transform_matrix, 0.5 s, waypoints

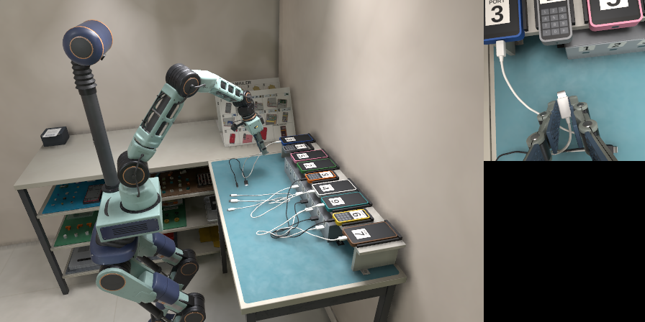R 586 248 132, 34 4 -94, 12 -99 0, 16. Base. Camera 191 -1113 871, 18 85 -49, 97 -23 -4
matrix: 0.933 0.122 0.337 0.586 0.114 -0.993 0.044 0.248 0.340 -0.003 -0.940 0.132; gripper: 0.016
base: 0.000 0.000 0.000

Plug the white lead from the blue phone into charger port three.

matrix: 0.942 -0.018 0.334 0.609 -0.016 -1.000 -0.009 0.102 0.335 0.004 -0.942 0.095; gripper: 0.000
